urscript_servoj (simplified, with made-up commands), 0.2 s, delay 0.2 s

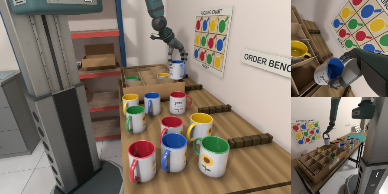R joints -59 69 96 -21 -10, 347 498 214, 10 -5 -99, 38 92 -1, 72, tips 15 4 125, 21 92 126, 4 90 125. Torso joints 963. Base. Camera 818 -378 442, -58 71 -41, 79 62 -5
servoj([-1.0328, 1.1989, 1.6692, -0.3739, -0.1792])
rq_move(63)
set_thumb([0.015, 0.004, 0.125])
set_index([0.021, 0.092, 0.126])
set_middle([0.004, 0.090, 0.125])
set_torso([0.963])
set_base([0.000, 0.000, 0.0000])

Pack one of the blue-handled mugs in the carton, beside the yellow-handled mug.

servoj([-1.1979, 1.2307, 1.5592, -0.2987, -0.1708])
rq_move(103)
set_thumb([0.017, 0.044, 0.119])
set_index([0.020, 0.065, 0.124])
set_middle([0.004, 0.077, 0.123])
